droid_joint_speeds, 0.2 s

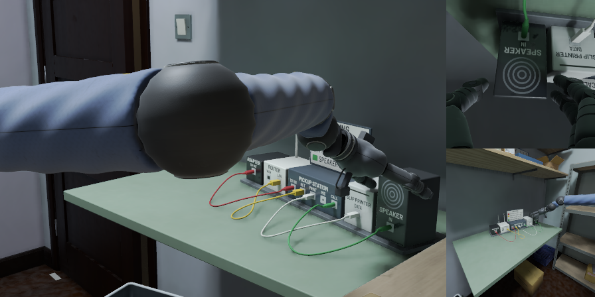R joints 121 73 -123 111 -36 -28 30, 903 -536 138, 85 -6 -52, 7 100 0, 112, tips 0 -68 176, 15 67 178, -15 66 178. Torso joints 543. Base. Camera -67 -1240 474, 58 78 -22, 80 -60 0

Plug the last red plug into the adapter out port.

[0.03, 0.10, 0.04, 0.14, -0.09, -0.05, 0.01, 0.26, 0.000, 0.000, 0.000, 0.000, 0.000, 0.000, 0.000, 0.000, 0.000, 0.000, 0.000, 0.000, 0.00]
